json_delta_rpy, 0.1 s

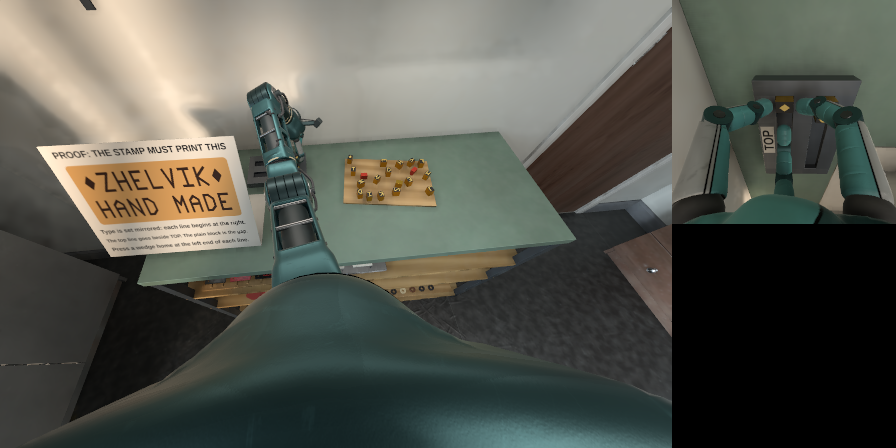R 708 73 49, 1 0 -100, -86 50 -1, 32, tips 0 -24 153, 21 12 152, -20 12 152. Base. Camera 97 -7 599, 50 -5 -86, -11 -99 0

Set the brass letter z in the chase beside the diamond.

{"arm": {"position": {"x": -2.9, "y": -7.5, "z": 9.0}, "rotation": {"roll": -0.4, "pitch": 0.8, "yaw": -0.7}, "grip": 0.22}}
